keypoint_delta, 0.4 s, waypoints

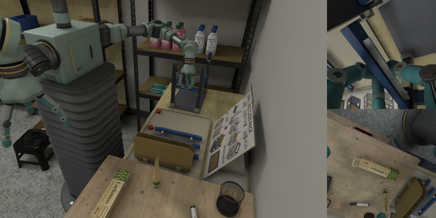R -344 363 445, 0 100 0, 39 0 92, 142, tips 0 -82 147, 71 41 147, -71 41 147. L 160 615 1133, -5 97 -26, 28 26 92, 9, tips 0 15 144, 6 -9 141, -6 -9 141. Base. Camera 781, 2 57 82, 100 -3 0

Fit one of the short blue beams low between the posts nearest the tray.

R500500500500500500500500500t500500500m500500500 L500506504495497493499502509t500484491i488512490m512512490 B500500500
